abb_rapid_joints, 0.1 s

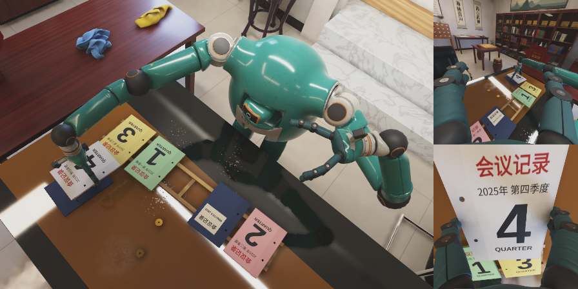R joints 82 55 -44 35 -108 89 -80, 622 -473 838, 0 0 -100, -26 -96 0, 126, tips 0 -84 140, 12 79 144, -12 79 143. L joints 50 66 31 136 -81 62 -70, 388 173 1282, 58 -81 -7, -81 -58 6, 126, tips 0 75 145, 12 -74 147, -12 -74 147. Torso joints 435. Base. Camera 839 131 1904, -47 -19 -86, -51 86 9
T_ROB_R: MoveAbsJ [81.8,54.9,-44.4,34.6,-108.4,89.4,-80.5], vmax, fine, tool0;
T_ROB_R: g_MoveTo 126.1;
T_ROB_R: Set_thumb [0.0,-83.7,140.4];
T_ROB_R: Set_index [11.5,78.8,144.0];
T_ROB_R: Set_middle [-11.5,78.8,143.2];
T_ROB_L: MoveAbsJ [49.6,66.1,30.7,136.1,-81.4,62.3,-70.0], vmax, fine, tool0;
T_ROB_L: g_MoveTo 126.1;
T_ROB_L: Set_thumb [0.0,75.1,145.4];
T_ROB_L: Set_index [11.5,-74.1,146.5];
T_ROB_L: Set_middle [-11.5,-74.1,146.5];
Set_torso [435.3];
Set_base [0.0,0.0,0.0];

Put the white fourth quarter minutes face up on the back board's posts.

T_ROB_R: MoveAbsJ [80.9,56.1,-44.0,37.5,-108.1,90.0,-79.0], vmax, fine, tool0;
T_ROB_R: Set_thumb [0.0,-59.0,149.1];
T_ROB_R: Set_index [11.5,56.6,151.0];
T_ROB_R: Set_middle [-11.5,63.7,148.2];
T_ROB_L: MoveAbsJ [49.3,66.0,31.7,136.5,-80.9,62.5,-69.8], vmax, fine, tool0;
Set_base [40.0,-9.3,-0.2];
